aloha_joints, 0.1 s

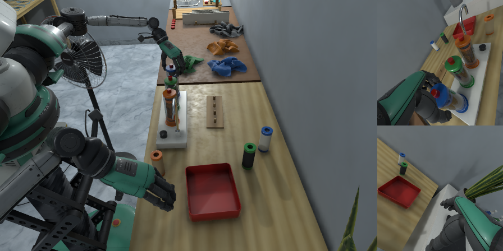R joints 73 80 -56 134 -112 80 -127, 421 -251 304, 0 0 -100, 100 0 0, 96, tips 15 -12 123, 21 106 124, 4 106 125, -13 107 122, -28 104 102. L joints 68 91 -75 83 122 -58 -58, 434 517 184, -2 0 -100, -79 62 2, 69, tips 15 -5 124, 21 -88 126, 4 -89 126, -12 -89 122, -27 -91 109. Torso joints 314. Base. Camera 543 -583 806, -3 75 -66, 100 0 -4
[1.196, 1.595, -1.306, 1.444, 2.138, -1.016, -1.012, 0.71, 0.015, -0.005, 0.124, 0.021, -0.088, 0.126, 0.004, -0.089, 0.126, -0.012, -0.089, 0.122, -0.027, -0.091, 0.109, 1.271, 1.401, -0.976, 2.334, -1.958, 1.388, -2.221, 1.00, 0.015, -0.012, 0.123, 0.021, 0.106, 0.124, 0.004, 0.106, 0.125, -0.013, 0.107, 0.122, -0.028, 0.104, 0.102, 0.314, 0.000, 0.000, 0.000]

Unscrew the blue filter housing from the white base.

[1.227, 1.402, -1.256, 1.152, 2.184, -1.397, -1.493, 0.70, 0.015, -0.007, 0.124, 0.021, -0.087, 0.126, 0.004, -0.087, 0.126, -0.012, -0.087, 0.122, -0.027, -0.089, 0.109, 1.271, 1.401, -0.976, 2.333, -1.958, 1.388, -2.222, 1.00, 0.015, -0.012, 0.123, 0.021, 0.106, 0.124, 0.004, 0.106, 0.125, -0.013, 0.107, 0.122, -0.028, 0.104, 0.102, 0.314, 0.000, 0.000, 0.000]
